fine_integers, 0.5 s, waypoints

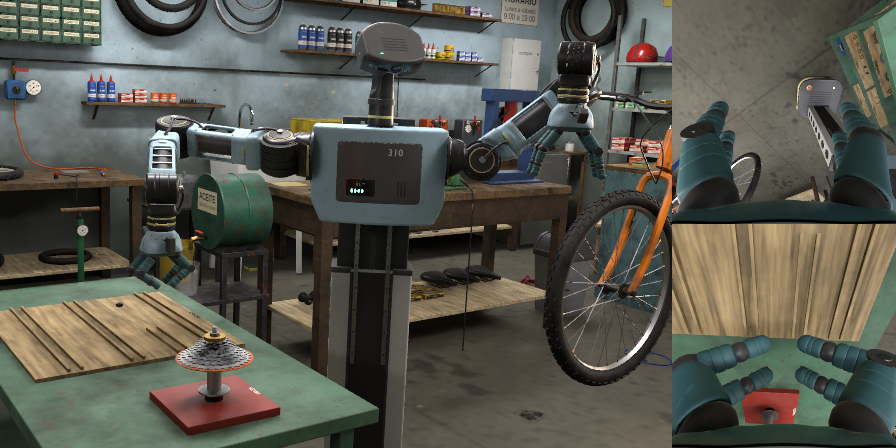R 300 -465 142, 0 0 -100, -64 77 0, 22, tips 19 -19 109, 19 19 109, -19 19 109, -19 -19 109. L 352 368 444, 0 0 -100, 0 -100 0, 112, tips 19 66 131, 19 -66 131, -19 -66 131, -19 66 131. Base. Camera 1946 -57 595, -98 -2 -17, -3 100 4
30049,-46466,14185,-10651,29536,-73,2198,1852,-1875,10911,1857,1943,10884,-1857,1910,10908,-1857,-1907,10894,35243,36826,44445,31405,-6,-38,11170,1857,6606,13107,1857,-6609,13104,-1857,-6610,13103,-1857,6606,13105,0,0,0

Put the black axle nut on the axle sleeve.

12522,-56450,9252,-14457,27860,-25,2217,1852,-1871,10916,1857,1951,10875,-1857,1865,10895,-1857,-1953,10886,35199,36831,44429,31413,-5,-15,11170,1857,6606,13107,1857,-6609,13104,-1857,-6610,13103,-1857,6606,13105,8,-1,3
